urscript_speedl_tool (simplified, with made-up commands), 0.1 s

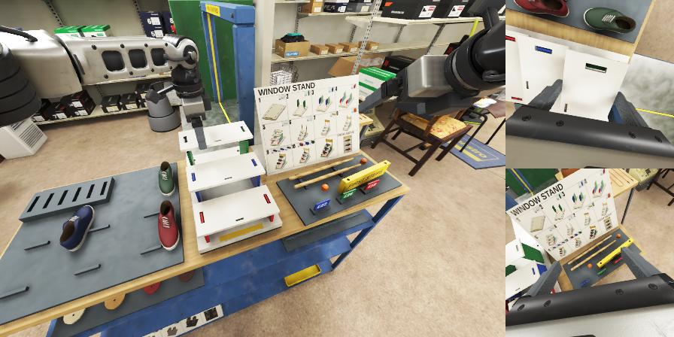R 282 160 343, 0 73 68, 100 0 0, 110. L -156 297 452, 0 100 0, -33 0 94, 95. Base. Camera 1341, 0 69 72, 100 0 0

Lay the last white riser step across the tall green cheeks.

right: speedl(in_tool([0.000, 0.000, 0.000, 0.00, 0.00, 0.00]), a=5)
right: rq_move(0)
left: speedl(in_tool([-0.001, 0.000, 0.033, 0.00, 0.00, 0.00]), a=5)
left: rq_move(58)
set_base([0.000, 0.000, 0.00])
